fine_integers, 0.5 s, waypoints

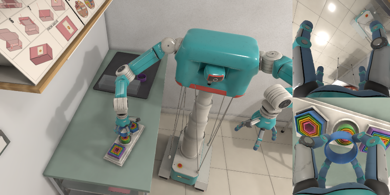R 462 -409 961, -1 1 -100, 80 -60 -1, 59, tips 0 -36 123, 36 0 123, 0 35 123, -36 0 123. L 475 213 1222, 0 0 -100, 0 -100 0, 126, tips 0 73 123, 73 0 123, 0 -73 123, -73 0 123. Base. Camera 1115 -58 1929, -68 -23 -69, -32 95 1
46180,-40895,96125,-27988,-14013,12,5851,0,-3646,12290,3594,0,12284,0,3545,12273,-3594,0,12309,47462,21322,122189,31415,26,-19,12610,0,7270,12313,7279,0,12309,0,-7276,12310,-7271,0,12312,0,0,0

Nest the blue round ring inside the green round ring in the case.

47509,-40294,94628,-28010,-14033,-99,4383,0,-2560,12010,1903,0,11820,0,1946,11873,-1883,0,11844,47438,21300,122192,31417,26,-33,12610,0,7273,12312,7280,0,12308,0,-7277,12309,-7280,0,12308,13,-3,-1
